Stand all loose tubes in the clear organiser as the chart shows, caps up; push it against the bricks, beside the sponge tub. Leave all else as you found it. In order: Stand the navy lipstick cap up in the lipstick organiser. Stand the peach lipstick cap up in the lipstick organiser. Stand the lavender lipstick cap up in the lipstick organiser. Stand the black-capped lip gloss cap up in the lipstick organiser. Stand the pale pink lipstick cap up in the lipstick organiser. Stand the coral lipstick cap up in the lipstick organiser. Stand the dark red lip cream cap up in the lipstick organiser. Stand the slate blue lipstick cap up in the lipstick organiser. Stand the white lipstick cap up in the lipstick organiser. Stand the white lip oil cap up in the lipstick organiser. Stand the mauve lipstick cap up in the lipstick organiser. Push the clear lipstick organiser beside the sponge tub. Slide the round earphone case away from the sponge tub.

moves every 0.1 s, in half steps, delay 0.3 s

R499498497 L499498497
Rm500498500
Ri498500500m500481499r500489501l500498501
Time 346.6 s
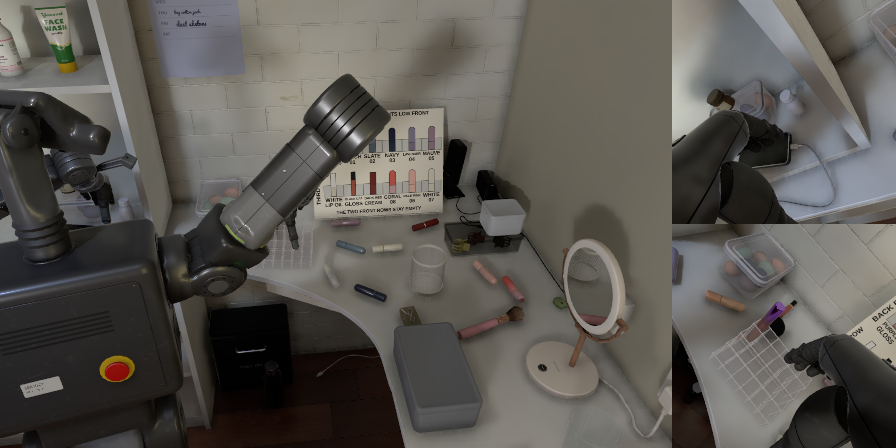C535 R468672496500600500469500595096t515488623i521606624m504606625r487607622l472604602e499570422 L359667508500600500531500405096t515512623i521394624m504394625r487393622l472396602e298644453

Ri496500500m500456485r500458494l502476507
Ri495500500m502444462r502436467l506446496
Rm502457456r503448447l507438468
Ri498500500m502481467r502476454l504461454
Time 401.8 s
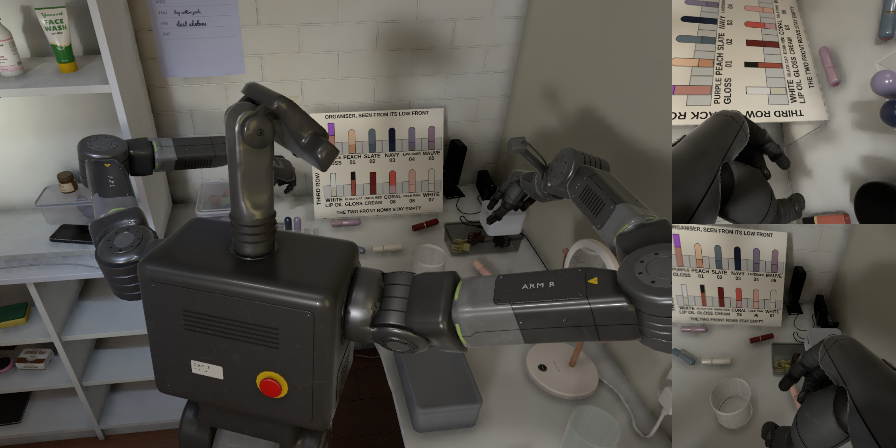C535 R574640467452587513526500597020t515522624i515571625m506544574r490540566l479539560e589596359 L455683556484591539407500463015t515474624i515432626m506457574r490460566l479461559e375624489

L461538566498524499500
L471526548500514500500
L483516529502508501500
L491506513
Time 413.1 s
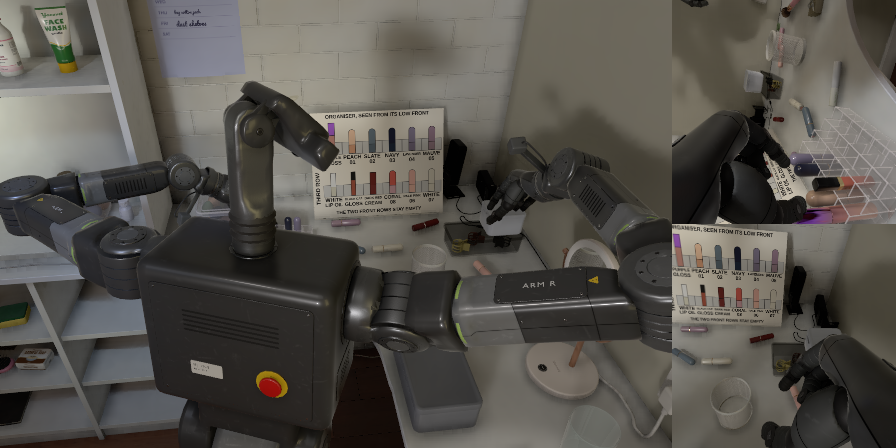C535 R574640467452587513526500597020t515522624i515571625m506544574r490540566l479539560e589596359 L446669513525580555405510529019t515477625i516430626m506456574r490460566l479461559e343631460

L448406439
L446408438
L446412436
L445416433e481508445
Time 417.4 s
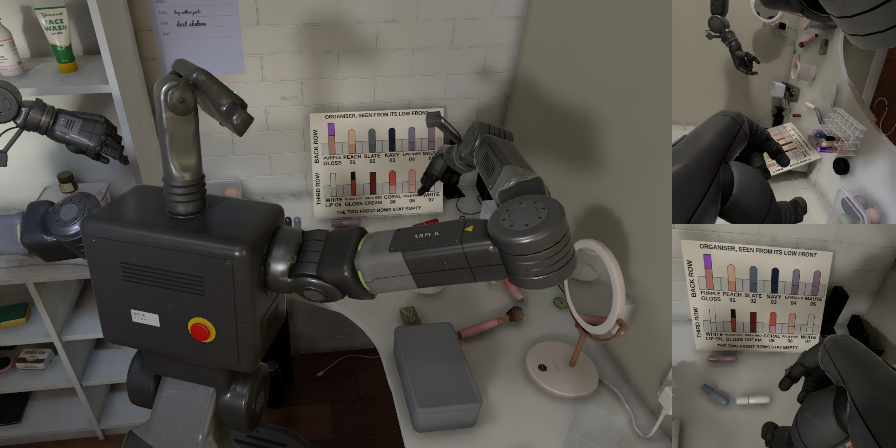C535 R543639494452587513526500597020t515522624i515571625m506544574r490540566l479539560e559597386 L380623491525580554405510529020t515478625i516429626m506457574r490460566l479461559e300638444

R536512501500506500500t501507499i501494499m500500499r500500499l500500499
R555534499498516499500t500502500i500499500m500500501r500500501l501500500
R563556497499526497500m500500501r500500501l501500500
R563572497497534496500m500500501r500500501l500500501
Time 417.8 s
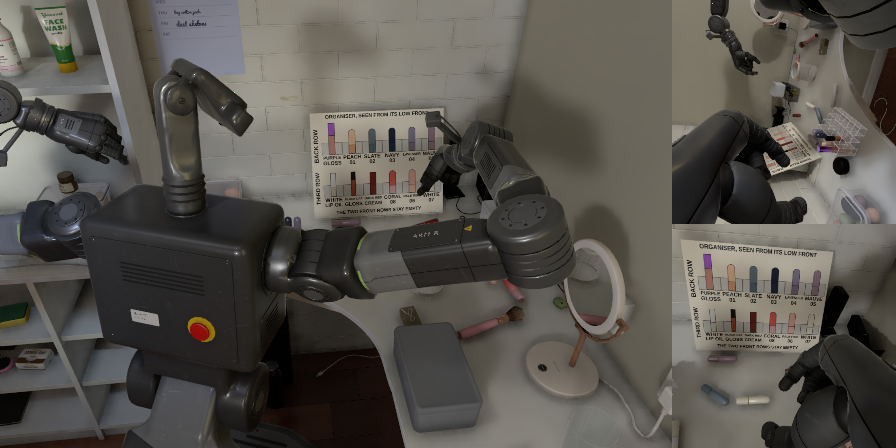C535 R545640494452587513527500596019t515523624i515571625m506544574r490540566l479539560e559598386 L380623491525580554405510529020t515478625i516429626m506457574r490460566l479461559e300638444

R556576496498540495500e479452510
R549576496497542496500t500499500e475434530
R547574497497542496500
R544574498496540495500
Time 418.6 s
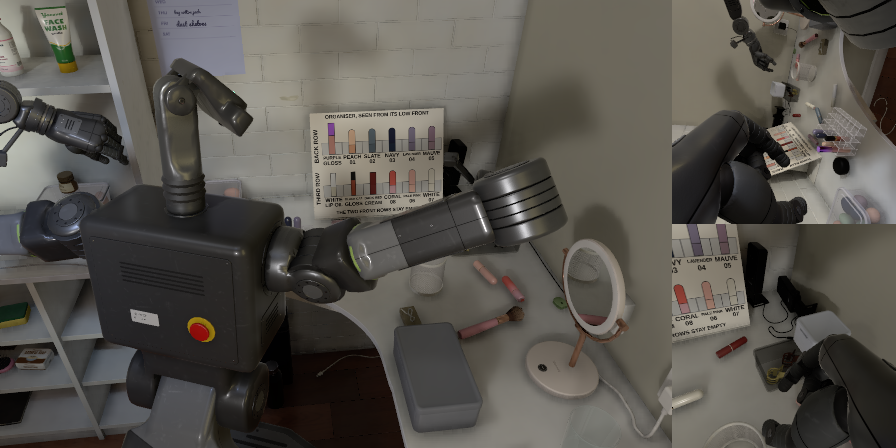C535 R565664493464589529564501577018t515524624i515570625m506544575r490540566l478539560e553583394 L380623491525580555405510529020t515478625i516429626m506457574r490460566l479461559e300638444

R550580499496540495500e492522636
R554580496497538496500
R556572496497532496500
R547558495498522499500
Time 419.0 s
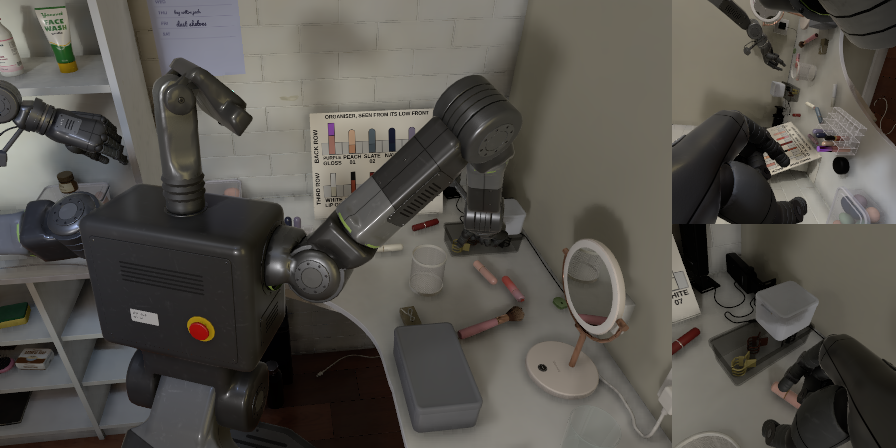C535 R575681493476590535584501554018t515524624i515570625m506544575r490540566l478539560e545573432 L379623492525580554405510529020t515478625i516429626m506457574r490460566l479461559e300638444

R537536499498512499500
R521516499
hold
hold
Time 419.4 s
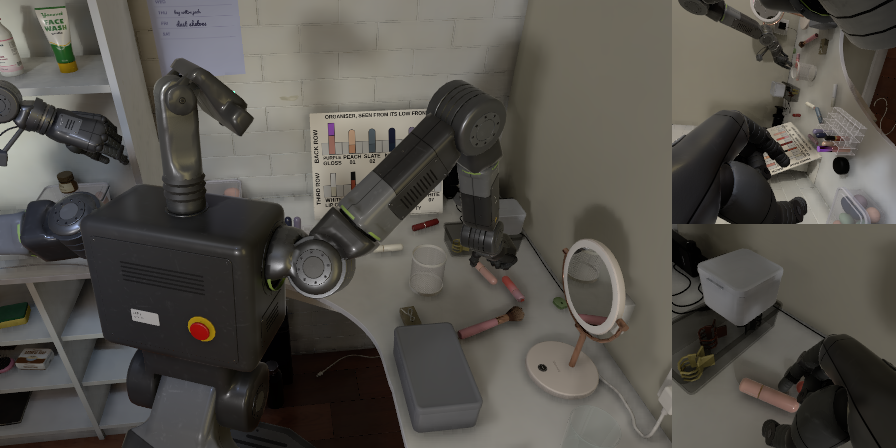C535 R585694492484591538593500538018t515524624i515570625m506544575r490540566l478539560e548581444 L380623492525580554405510529020t515478625i516429626m506457574r490460566l479461559e300638444

hold
R510510503
R520522508
R522538509
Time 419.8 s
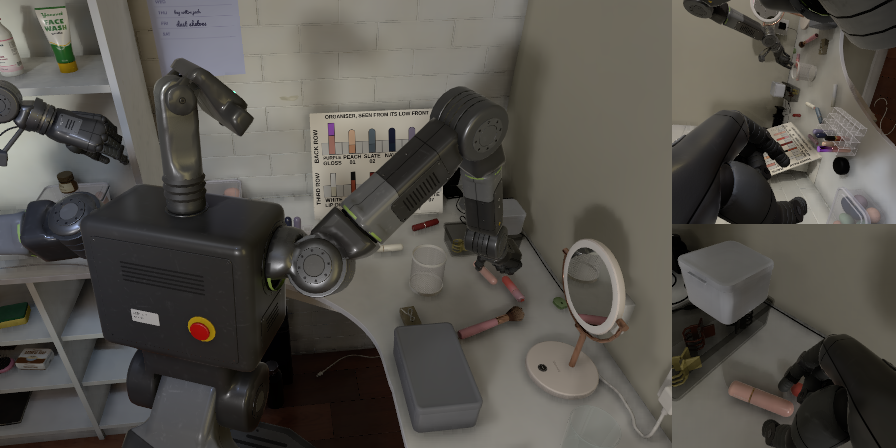C535 R587695492485591538593500536018t515524624i515570625m506544575r490540566l478539560e549582445 L380623492525580554405510529020t515478625i516429626m506457574r490460566l479461559e300638444

R517544507
R510542503
R504532500
R499520502
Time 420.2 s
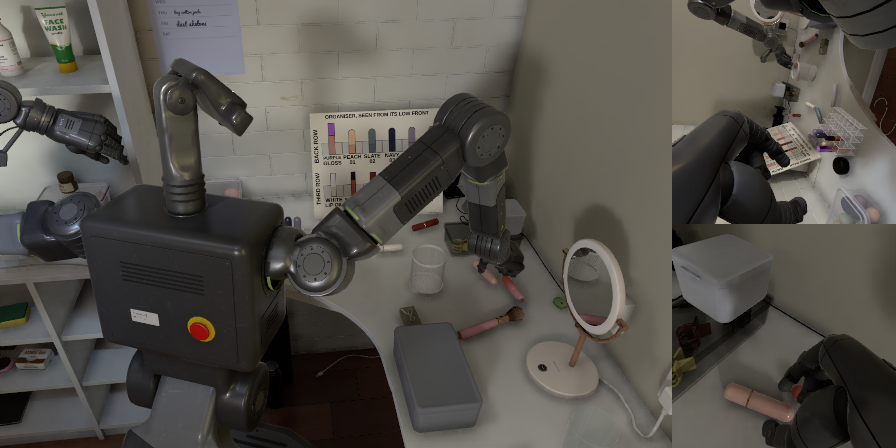C535 R590701494485591537593500537018t515524624i515570625m506544575r490540566l478539560e552588446 L380623492525580554405510529020t515478625i516429626m506457574r490460566l479461559e300638444

R500512500
hold
hold
hold
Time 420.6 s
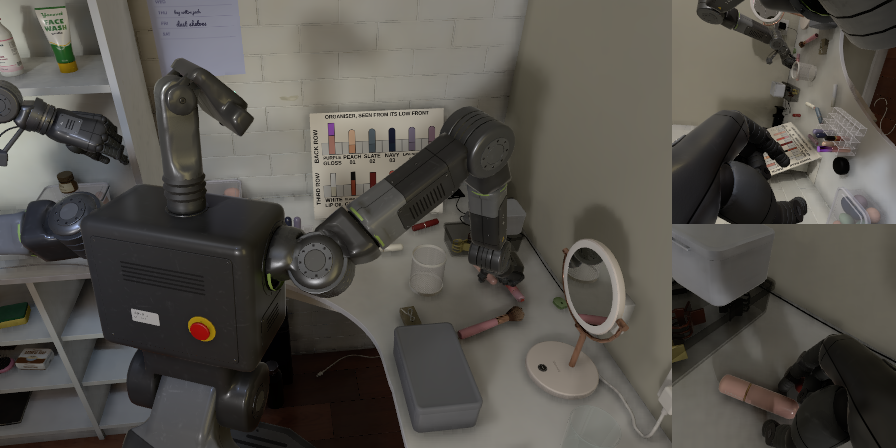C535 R591706494485591538593500537018t515524624i515570625m506544575r490540566l478539560e554592448 L380623492525580554405510529020t515478625i516429626m506457574r490460566l479461559e300638444

R499502502500498500500
R499500502t499503500i499497500
Rt500505500i500495500
Rt500505500i500495500
Rt499505500i500494500
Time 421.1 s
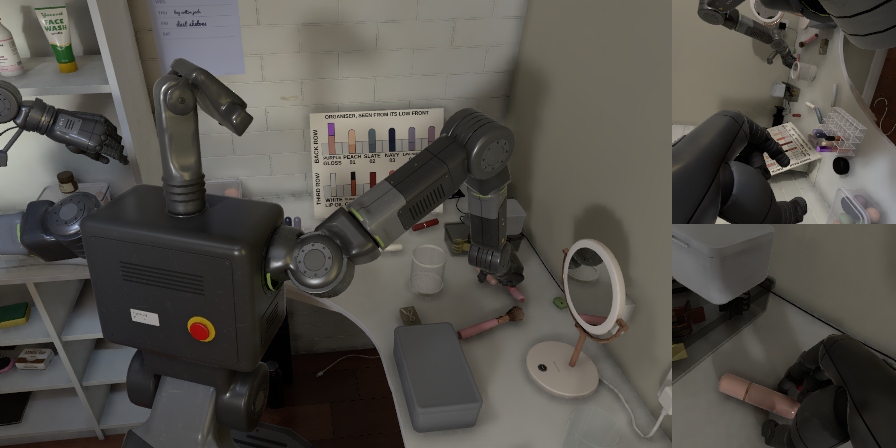C535 R591707494485591538593500537018t515524624i515570625m506544575r490540566l478539560e555593447 L380623492525580554405510529020t515478625i516429626m506457574r490460566l479461559e300638444

Rt499505500i500495500
Rt499505500i500494500
Rt500505500i501494500
Rt499502499i500498499m500500499r500500499l500500499
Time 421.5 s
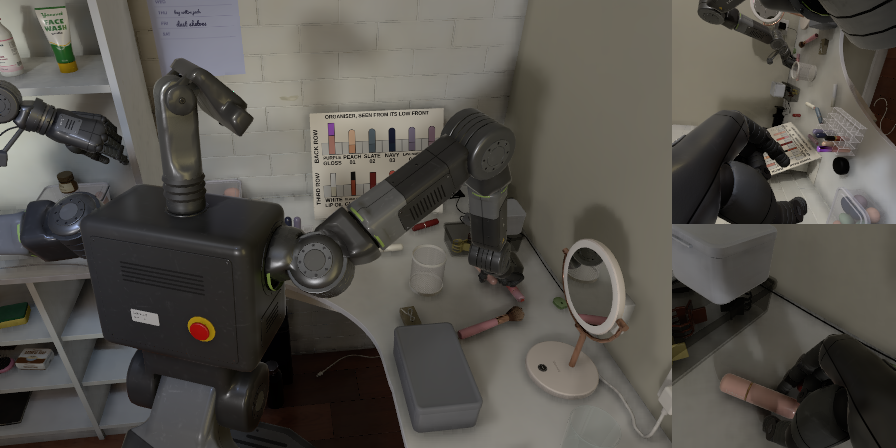C535 R591707494485591538593500537011t516528625i515564626m506544575r490540566l478539560e555592447 L380623492525580554405510529020t515478625i516429626m506457574r490460566l479461559e300638444

R502500501
R501492503m500500498r500500498
R500480504l501500499
R496464512496500498500t500502500
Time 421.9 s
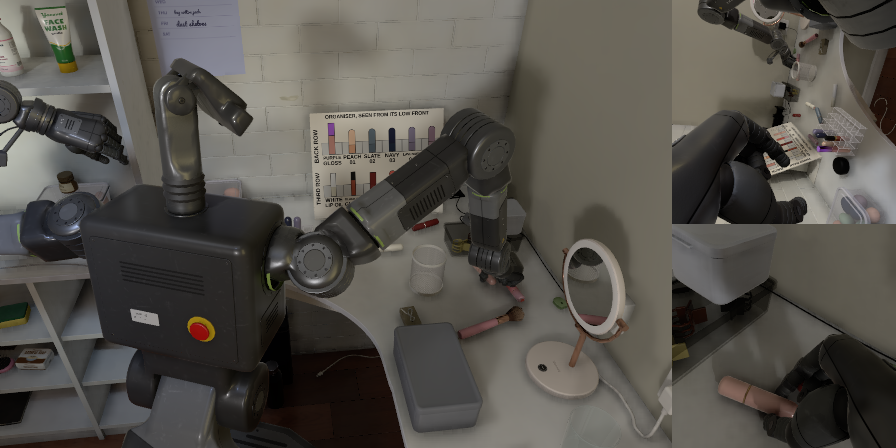C535 R591707494485591538593500537008t516530625i515561626m506544574r490540566l478539560e554592447 L380623492525580554405510529020t515478625i516429626m506457574r490460566l479461559e300638444

R493456519493500496500
R489454530489500494500e463462519
R489460535490498497500e476468503
R492474525494498499500e489482494
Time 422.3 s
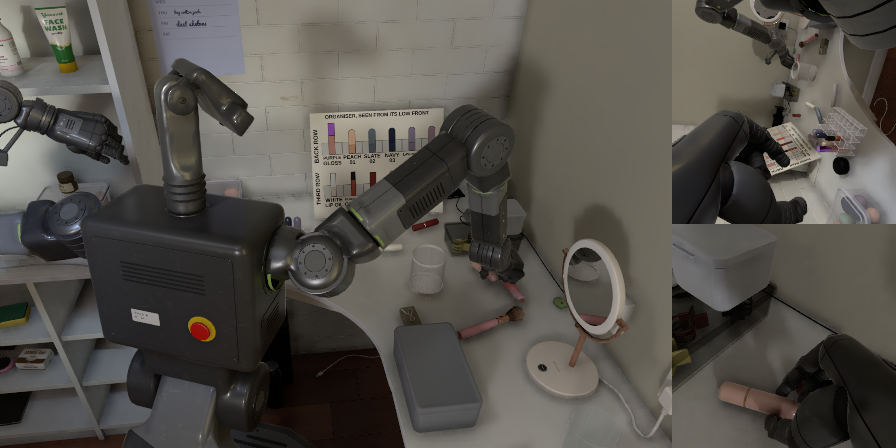C535 R591702495485592536593500537008t515529625i515562625m506544573r490540565l479539559e551588449 L380623492525580554405510529020t515478625i516429626m506457574r490460566l479461559e300638444

hold
R500498500
Rt501502499
hold
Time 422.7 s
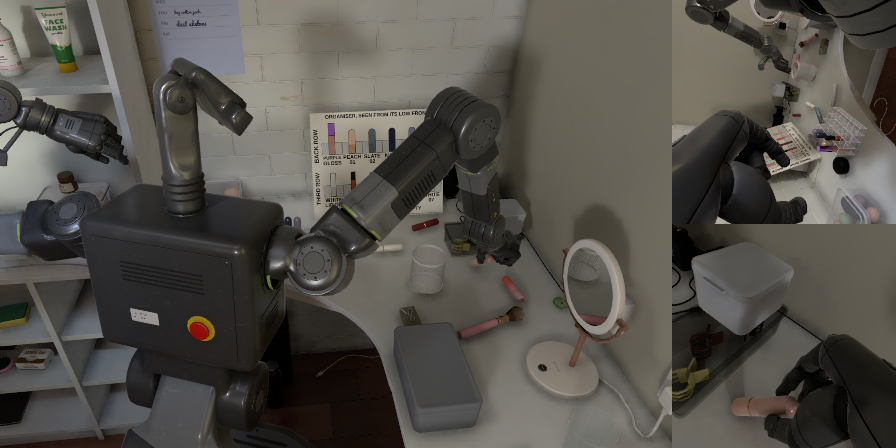C535 R589696500487594532592500538008t515530625i515562625m506544573r490540565l479539558e548584449 L380623492525580554405510529020t515478625i516429626m506457574r490460566l479461559e300637444

hold
hold
hold
hold
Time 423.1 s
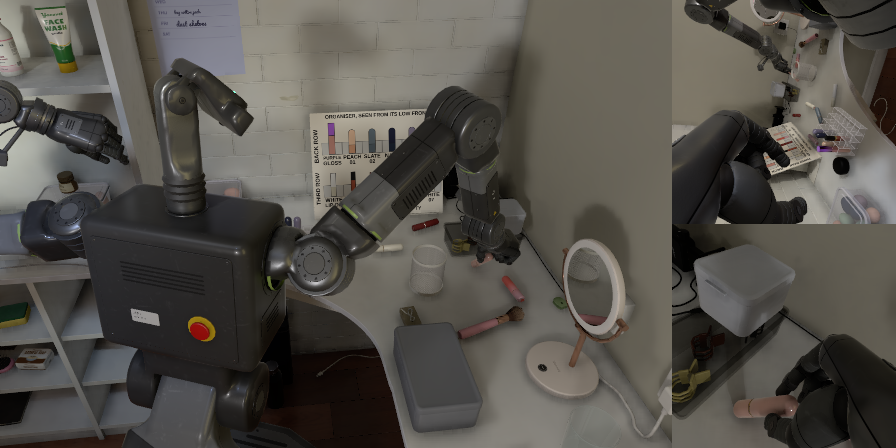C535 R589696500487594531592500538008t515530624i515562625m506544573r490540565l479539558e547583449 L380623492525580554405510529020t515478625i516429626m506457574r490460566l479461559e300638444

R502500501
hold
R502500501
hold
hold
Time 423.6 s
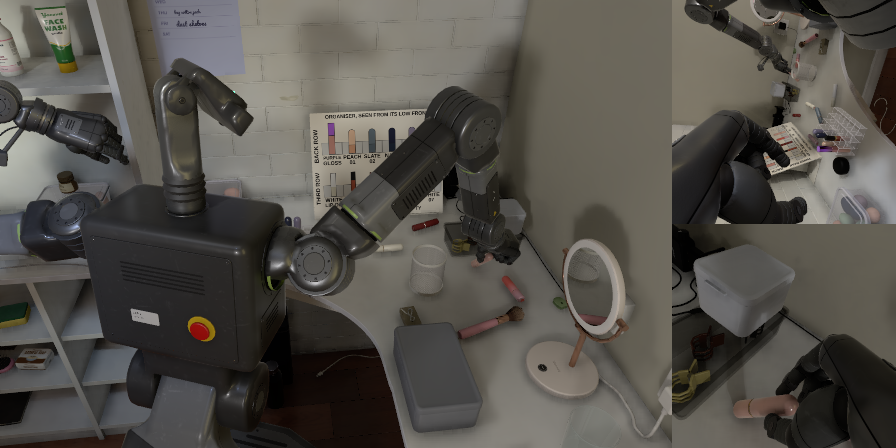C535 R589696500487594531592500538008t515530624i515562625m506544573r490540565l479539558e548584449 L380623492525580554405510529020t515478625i516429626m506457574r490460566l479461559e300638444

Rt500504499i500497499
R501496498t501505499i501496499m500500498r500500498l500501498
R503482495500494500500m500500497
R502464492500488500500m500500497r500500497l500500498
R500440487500478500500m500500497r500501498l500500498
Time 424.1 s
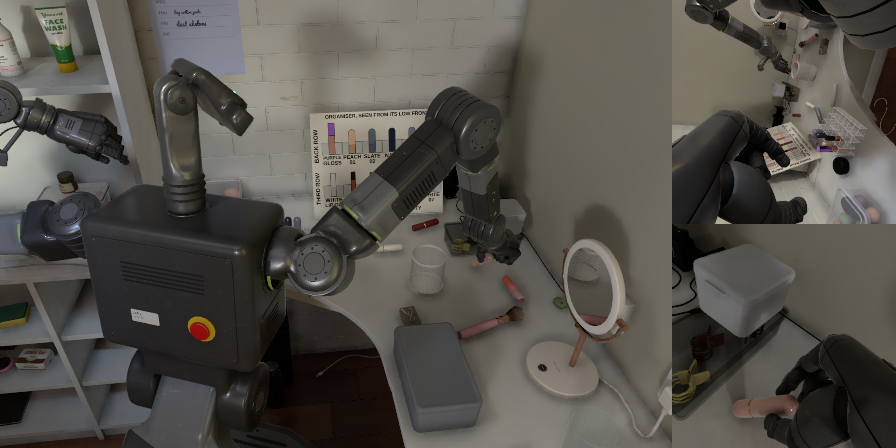C535 R589696500487594531592500538008t515530624i515562625m506544573r490540565l479539558e548584449 L380623492525580554405510529020t515478625i516429626m506457574r490460566l479461559e300638444

R498424483500470500500i500496499
R494416481500464500500
R491416482500460500500
R489416483500458500500
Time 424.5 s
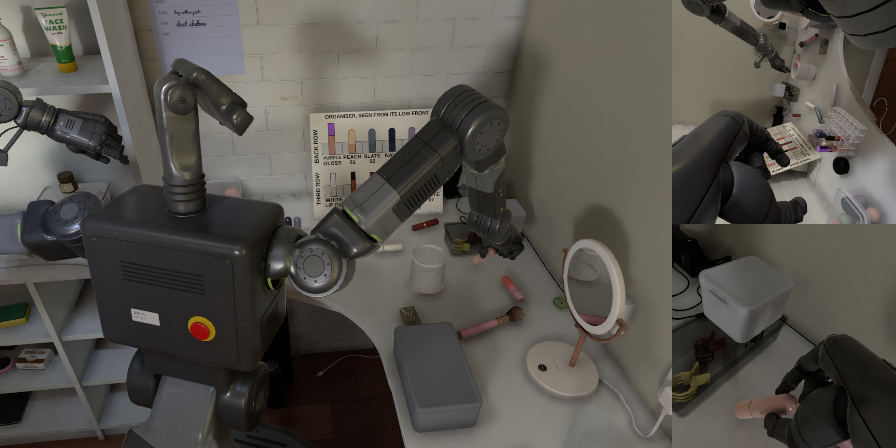C535 R589690499485594530589500545007t516530624i516561625m506544570r490540562l479540556e549580441 L380623492525580554405510529020t515478625i516429626m506457574r490460566l479461559e300638444

R486418484500458500500
R482420486501458503500t501506499i501495499m500500499r500500499
R481420485499458502500t501507499i501494499m500500498r500501498l500501499
R479418484499458502500t501507498i501493498l500501498
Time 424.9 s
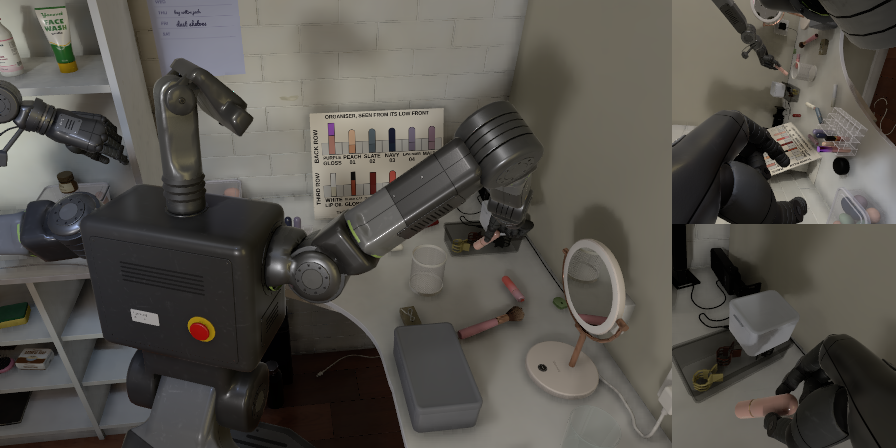C535 R587672494477594524573500569007t516530624i515561625m506544568r490541561l479540555e555581407 L380623492526580554405510529020t515478625i516429626m506457574r490460566l479461559e300638444

R477416484500460500500t500508498i501492498m500500497r500501497
R476418481500462500500l500501498
R477424479499466502500m500500497r499501497l500501498
R481440484499476502500t501508498m500501498
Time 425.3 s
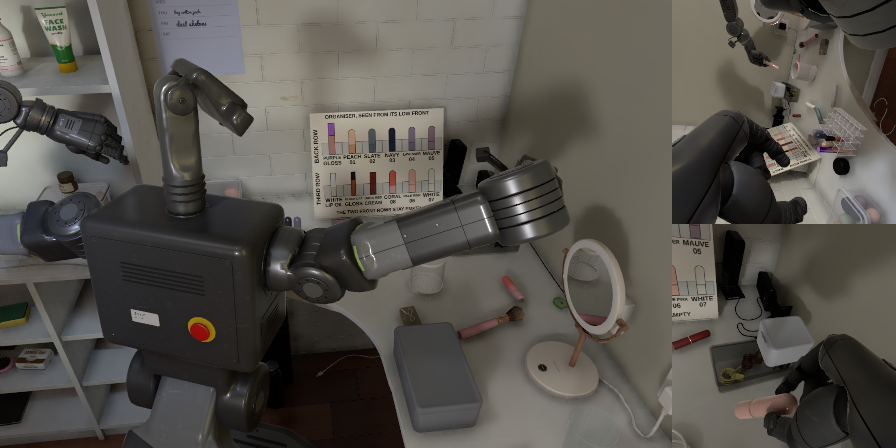C535 R584658491471594518554500584007t516531624i516561626m506544567r490542560l478541554e557589393 L380623491525580554405510529020t515478625i516429626m506457574r490460566l479461559e300638444

R486458488499484502500i501492497
R493478496t501507498i501493498
Rt500504499i500496499m500500501r500500501
Rm500499502r500499502l501499502
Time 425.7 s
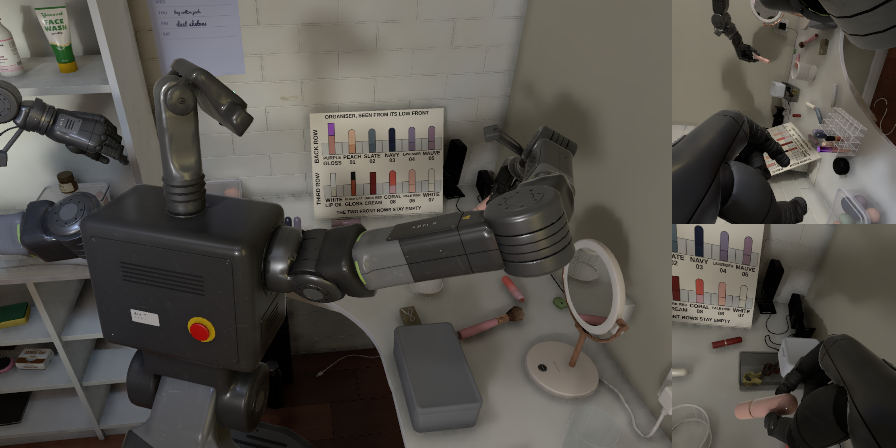C535 R579643486468594511532500595007t516531624i516561626m506545564r490543556l478542552e558594387 L380623491525580554405510529020t515478625i516429626m506457574r490460566l479461559e300638444

R499500502m500499503r500499503
Rm500499503l501499502
hold
hold
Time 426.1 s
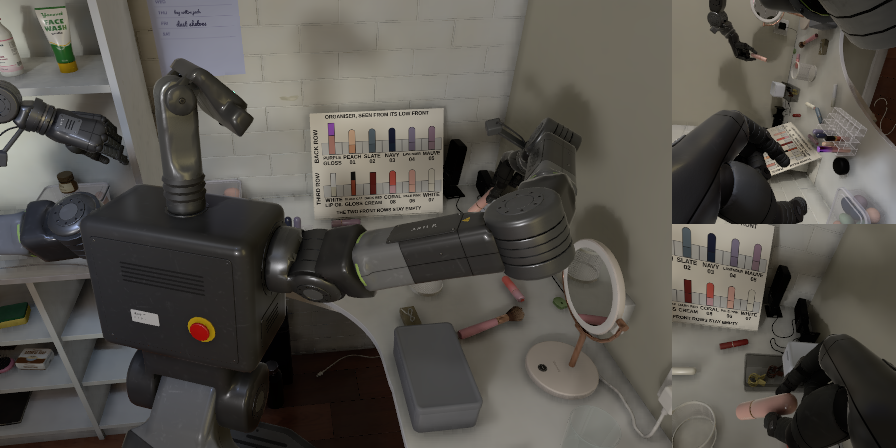C535 R579641486468594510530500595007t516531624i515562626m507545564r490542557l478542552e558594387 L380623491525580554405510529020t515478625i516429626m506457574r490460566l479461559e300638444

R499502502500498500500
R495512502499494497500
R487526502499488493500
R478538504498482490500e513528498
R469544508498478487500e520544497
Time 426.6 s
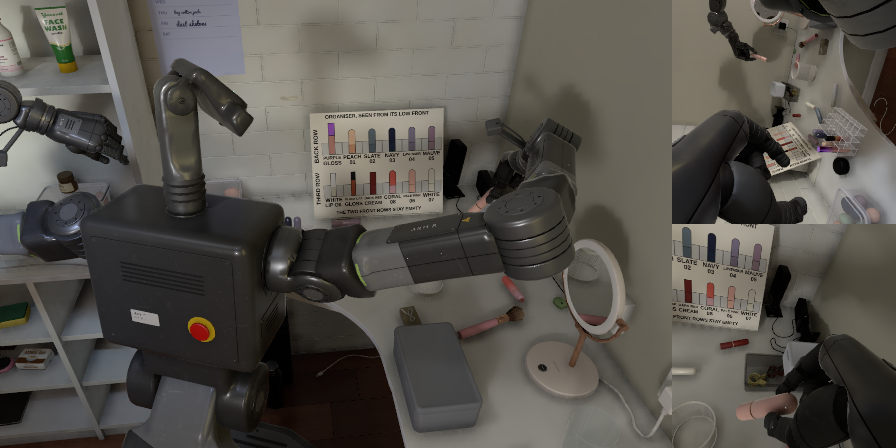C535 R578641486467594510530500595007t516531624i515562626m507544567r490542559l479541554e558594387 L380623491525580554405510529020t515478625i516429626m506457574r490460566l479461559e300638444

R460548513498474486500e526558502
R454546519498472486500e528568508
R449542525498470486500e532582517
R446536530500468487500e532588526
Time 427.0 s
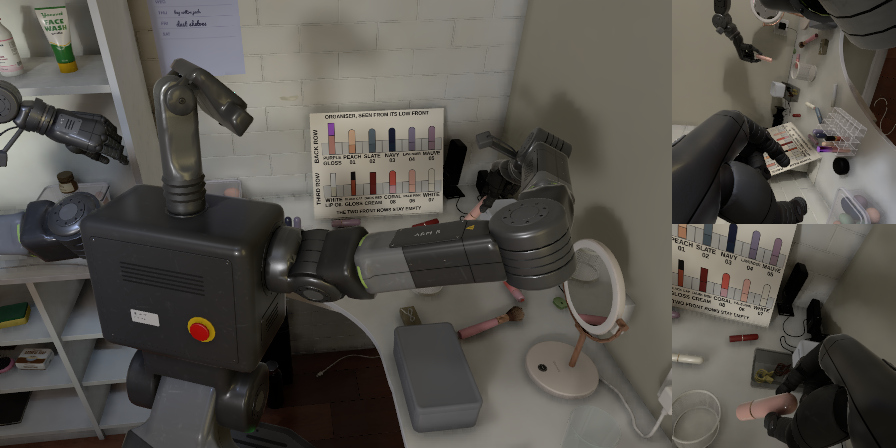C535 R575648486472596506520500598007t516531624i515562626m507544567r490542559l479541554e560599386 L380623491525580554405510529020t515478625i516429626m506457574r490460566l479461559e300638444

R445530532503468486500e529590535
R442528533503466486500e525590538
R437522535503466486500
R431518536503462486500
